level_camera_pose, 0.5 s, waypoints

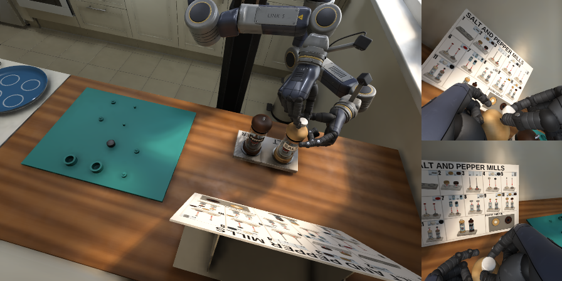R 273 421 371, 30 88 -36, -76 0 -65, 9, tips 16 30 124, 15 63 126, 7 45 63, -10 43 56, -22 42 51. L 280 459 367, -98 21 -1, -1 0 100, 51, tips 15 -2 124, 15 -92 125, 6 -44 74, -10 -40 66, -21 -39 59. Base. Camera 1463, 6 82 57, 100 -7 0
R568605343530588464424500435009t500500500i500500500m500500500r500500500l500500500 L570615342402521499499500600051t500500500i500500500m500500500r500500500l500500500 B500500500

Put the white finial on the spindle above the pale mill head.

R569604343531588464424500435000t500509498i501491498l501500500 L572615342402521499499500600050l501500500
